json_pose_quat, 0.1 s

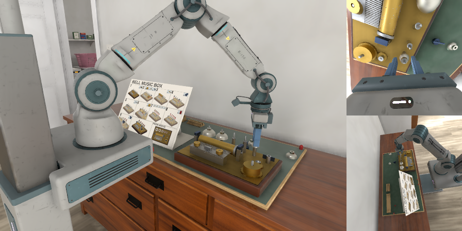R 504 -341 116, 1 0 -100, 91 41 1, 38. Base. Camera -273 -589 462, 72 62 -31, 65 -76 0
{"arm": {"position": [0.504, -0.341, 0.116], "rotation": [0.004, 0.544, 0.839, 0.003], "gripper": 0.038}, "base": [0.000, 0.000, 0.000]}

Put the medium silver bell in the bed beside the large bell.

{"arm": {"position": [0.504, -0.341, 0.119]}}
